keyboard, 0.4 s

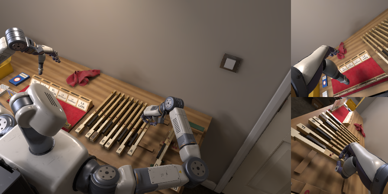R 78 949 770, -2 100 1, -89 -2 46, 1, tips 18 34 107, 18 57 108, 7 43 69, -10 41 61, -22 40 55. L -433 701 907, 0 100 0, -46 0 -89, 96, tips 15 12 123, 21 -106 124, 4 -106 125, -13 -107 122, -28 -104 102. Base. Camera 1031, 4 70 72, 100 -6 0

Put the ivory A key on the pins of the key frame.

R> d64 r15 s34 k2 x1
